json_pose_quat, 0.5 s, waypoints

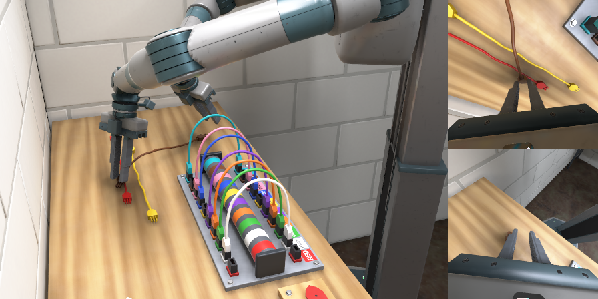R 487 -96 91, -30 -48 -82, -85 52 1, 32. L 689 210 39, 10 27 -96, -92 38 1, 23. Base. Camera 229 1283 710, 14 -88 -46, -99 -15 -1
{"right": {"position": [0.487, -0.096, 0.091], "rotation": [0.261, 0.467, -0.833, 0.142], "gripper": 0.032}, "left": {"position": [0.689, 0.210, 0.039], "rotation": [0.117, -0.549, 0.823, 0.085], "gripper": 0.023}, "base": [0.000, 0.000, 0.000]}

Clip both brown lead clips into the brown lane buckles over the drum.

{"right": {"position": [0.530, -0.109, 0.059], "rotation": [0.311, 0.436, -0.828, 0.166]}, "left": {"position": [0.687, 0.201, 0.045], "rotation": [0.006, -0.555, 0.832, 0.006], "gripper": 0.000}}
